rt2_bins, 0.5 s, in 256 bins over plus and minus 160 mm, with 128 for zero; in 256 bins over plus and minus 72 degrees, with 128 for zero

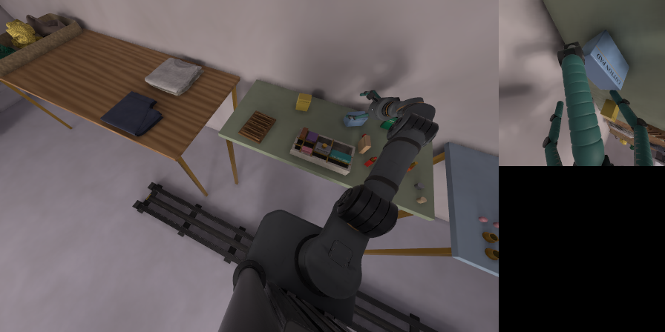R 895 -48 82, 63 36 -68, -59 -33 -73, 128. Base. Camera -3 196 753, 42 20 -89, 43 -90 0

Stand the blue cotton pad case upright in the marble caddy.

0 128 128 125 128 128 128 46 128 128 128
